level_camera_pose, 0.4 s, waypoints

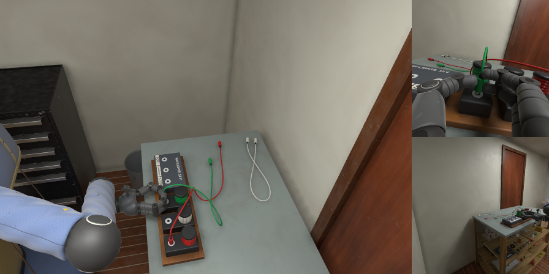R -127 966 719, 97 1 25, 25 -11 -96, 7, tips 0 -17 157, 15 12 159, -15 13 160. Base. Camera 1056, 2 67 74, 100 -3 0
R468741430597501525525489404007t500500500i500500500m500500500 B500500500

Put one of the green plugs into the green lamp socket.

R468742430597501525525489404000t500514492i500489493m500487492
